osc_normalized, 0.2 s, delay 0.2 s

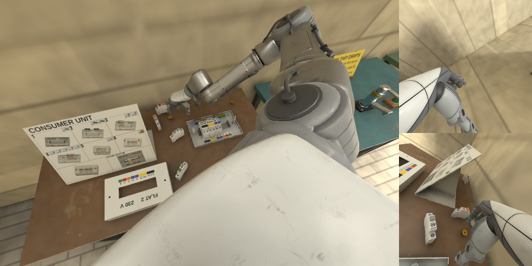R 553 -325 115, 2 2 -100, 75 66 2, 52, tips 11 4 134, 16 97 135, 7 47 80, -11 43 71. L 379 538 671, 84 -53 7, -54 -84 7, 104, tips 9 10 133, 25 -112 135, 6 -113 135, -11 -113 131. Base. Head -43 58. Camera 101 -47 758, 38 -36 -85, -69 -73 0

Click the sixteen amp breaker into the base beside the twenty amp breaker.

[0.121, 0.102, 0.004, 0.124, 0.046, -0.337, 0.01, 0.000, 0.000, 0.000, 0.000, 0.000, 0.000, 0.000, 0.000, 0.000, 0.000, 0.000, 0.000, 0.000, 0.000, 0.000, 0.000, 0.000, 0.000, -1.00, 0.000, 0.000, 0.000, 0.000, 0.000, 0.000, 0.000, 0.000, 0.000, 0.000, 0.000, 0.000, 0.000, 0.000, 0.000, 0.000, 0.000]
